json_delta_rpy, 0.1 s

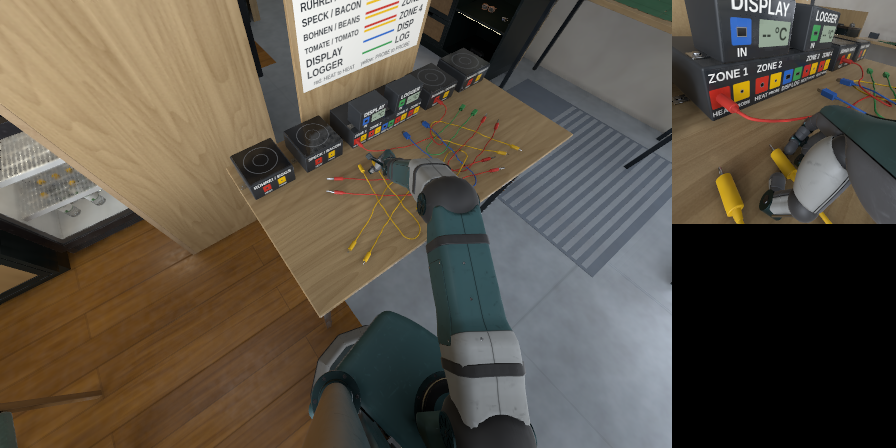R 593 556 797, -8 53 -85, 99 15 0, 16, tips 18 25 106, 17 69 107, 6 43 74. Base. Head 42 62. Camera -13 215 1579, 35 31 -88, 67 -75 0

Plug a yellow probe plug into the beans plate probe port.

{"arm": {"grip": 0.09}}
